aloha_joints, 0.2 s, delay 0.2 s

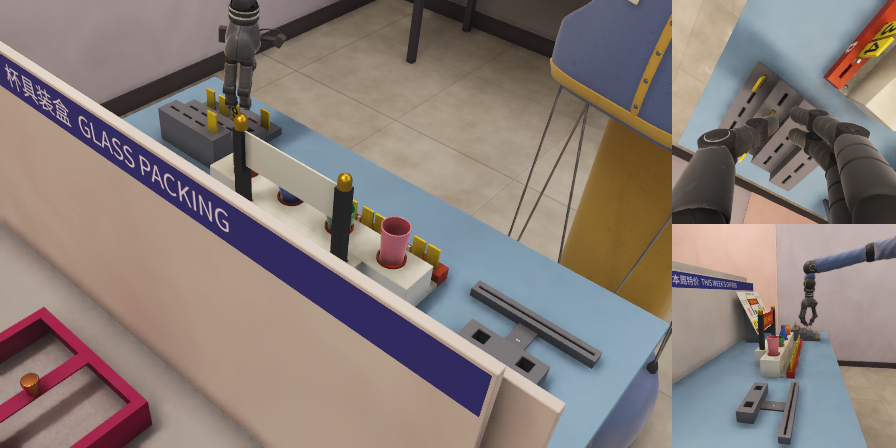R joints 107 65 -118 104 -77 1 80, 701 -526 123, 3 -4 -100, 66 75 -1, 13, tips 0 -18 177, 15 17 178, -15 17 178. Torso joints 694. Base. Camera 1329 681 942, -45 -61 -65, -83 56 6
[1.871, 1.126, -2.054, 1.822, -1.337, 0.014, 1.401, 0.08, 0.000, -0.018, 0.177, 0.015, 0.017, 0.178, -0.015, 0.017, 0.178, 0.694, 0.000, 0.000, 0.000]

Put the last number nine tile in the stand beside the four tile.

[1.875, 1.152, -2.073, 1.759, -1.327, 0.063, 1.803, 0.08, 0.000, -0.018, 0.177, 0.015, 0.016, 0.178, -0.015, 0.017, 0.178, 0.694, 0.000, 0.000, -0.001]
